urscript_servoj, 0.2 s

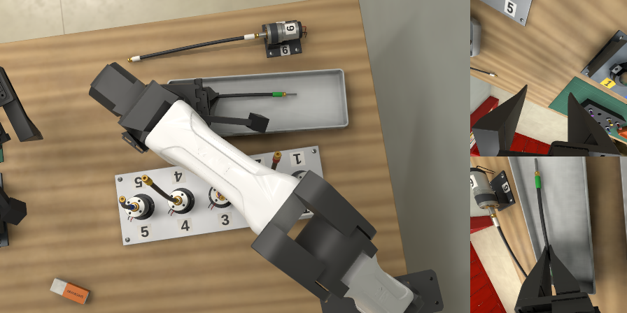R joints 40 39 78 55 114 -41, 448 -96 850, 36 -24 -90, -91 12 -39, 5. L joints 12 18 81 69 89 25, 411 203 948, 19 -6 -98, -22 97 -10, 75. Camera 266 -93 1642, 10 -2 -99, -20 -98 0
servoj([0.7064, 0.6869, 1.3622, 0.9626, 1.9970, -0.7175]) # right
rq_move(238) # right
servoj([0.2075, 0.3190, 1.4138, 1.2096, 1.5488, 0.4379]) # left
rq_move(0) # left

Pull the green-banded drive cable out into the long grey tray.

servoj([0.7070, 0.6900, 1.3831, 0.9418, 1.9970, -0.7171]) # right
rq_move(187) # right
